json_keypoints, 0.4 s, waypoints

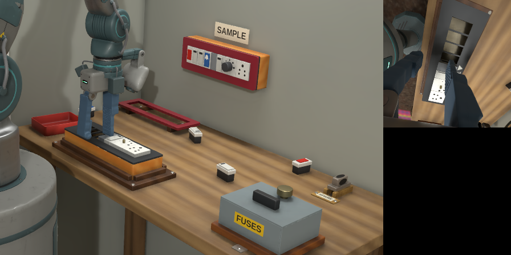R 328 247 73, 1 -1 -100, 92 40 0, 52. Camera -10 -1122 581, 35 88 -33, 93 -35 7
{"arm": {"points": [327.8, 248.0, 193.1, 295.6, 232.9, 73.1, 361.3, 261.3, 73.2]}}

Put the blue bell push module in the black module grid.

{"arm": {"points": [333.7, 274.1, 228.9, 298.8, 264.1, 109.1, 364.3, 293.2, 109.0]}}
